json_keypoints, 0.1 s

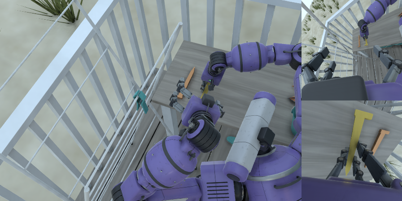R 699 -17 695, 20 9 -97, 69 69 21, 19. L 392 167 1151, 81 -28 -51, -52 -74 -42, 128. Camera -161 396 2054, 55 -7 -83, -33 -93 -14
{"right": {"points": [674.8, -28.4, 811.9, 685.9, -30.9, 690.9, 712.8, -3.9, 699.0]}, "left": {"points": [294.2, 200.5, 1212.4, 353.3, 111.7, 1120.2, 430.3, 221.8, 1182.3]}}

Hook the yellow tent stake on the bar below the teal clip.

{"right": {"points": [673.3, -24.9, 814.9, 686.0, -22.8, 694.7, 706.5, -2.5, 700.8]}, "left": {"points": [294.5, 200.5, 1212.3, 353.5, 111.7, 1120.0, 430.6, 221.8, 1182.1]}}
